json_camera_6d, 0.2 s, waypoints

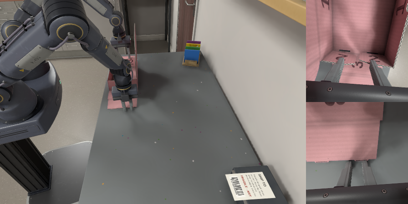R -119 29 903, 5 75 66, 99 -12 6, 20. L -177 -274 1150, 8 74 67, -100 10 0, 54. Base. Camera 629, -3 -75 -66
{"right": {"position": [-0.119, 0.029, 0.903], "rotation": [-0.120, -0.647, 0.753, 0.991, -0.118, 0.057], "gripper": 0.020}, "left": {"position": [-0.177, -0.274, 1.150], "rotation": [0.063, 0.663, -0.746, -0.995, 0.099, 0.003], "gripper": 0.054}, "base": [0.000, 0.000, 0.000]}

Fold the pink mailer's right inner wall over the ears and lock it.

{"right": {"position": [-0.123, 0.023, 0.905], "rotation": [-0.034, -0.667, 0.744, 0.982, -0.161, -0.100], "gripper": 0.020}, "left": {"position": [-0.178, -0.264, 1.158], "rotation": [0.060, 0.658, -0.750, -0.995, 0.098, 0.006], "gripper": 0.055}, "base": [0.000, 0.000, 0.000]}
